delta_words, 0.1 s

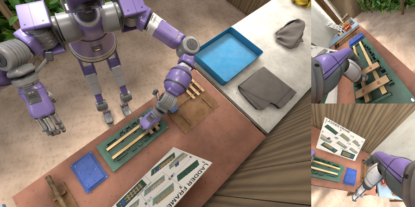R -291 588 222, 0 100 0, 42 0 -91, 96, tips 15 -12 123, 21 106 124, 4 106 125, -13 107 122. L 18 911 296, -1 100 0, 76 0 65, 6, tips 15 -31 124, 16 -60 125, 7 -45 64, -10 -42 58. Base. Camera 1770, 7 90 42, 100 -8 0

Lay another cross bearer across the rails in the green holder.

R right 0 L right 1 down 4 away 1 tipaway 0 close 6t500493498i501506498m500500500r500501501 B500500500
